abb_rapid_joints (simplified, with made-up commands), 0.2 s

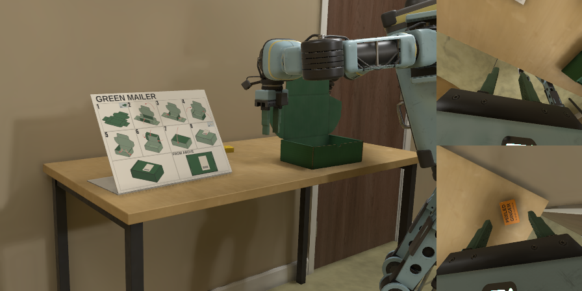R joints 115 78 -120 62 113 -51 -29, 480 -686 113, 37 3 -93, 10 -99 1, 78. L joints 99 49 -86 109 84 -90 40, 457 233 162, -1 1 -100, -35 -94 0, 44. Torso joints 470. Base. Camera 113 1646 379, 34 -92 -18, -94 -34 1
T_ROB_R: MoveAbsJ [114.7,78.1,-119.5,62.4,112.9,-50.6,-29.4], v10, fine, tool0;
T_ROB_R: g_MoveTo 77.8;
T_ROB_L: MoveAbsJ [99.4,49.0,-85.6,109.1,84.2,-90.3,39.7], v10, fine, tool0;
T_ROB_L: g_MoveTo 43.5;
Set_torso [469.6];
Set_base [0.0,0.0,0.0];

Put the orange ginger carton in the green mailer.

T_ROB_R: MoveAbsJ [115.0,78.5,-119.5,63.1,112.4,-50.6,-29.0], v80, fine, tool0;
T_ROB_L: MoveAbsJ [99.4,49.2,-85.6,109.2,84.2,-90.3,39.7], v30, fine, tool0;
Set_base [2.5,-3.5,1.0];
